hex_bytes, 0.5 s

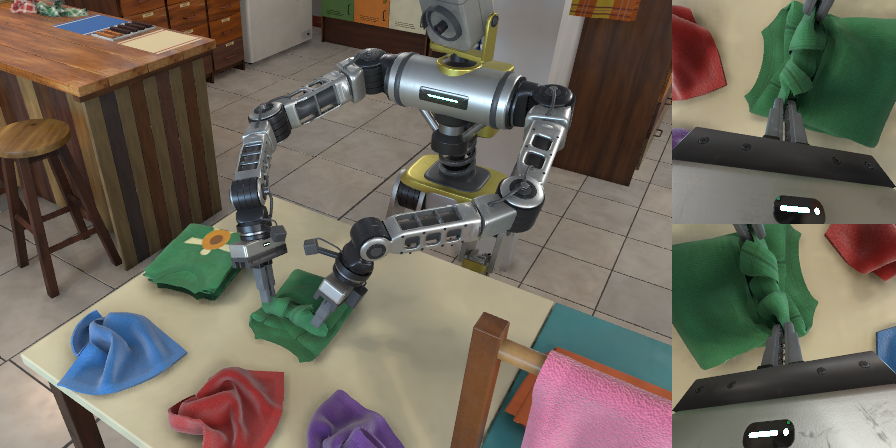R -133 771 879, 17 90 -40, -60 -23 -77, 4. L -27 771 812, -44 90 -1, 44 23 87, 5. Base. Camera 1659, 0 56 83, 100 -1 0

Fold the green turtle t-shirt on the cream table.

7F5826814800800800DF17FC7E1815800800800D17800800800
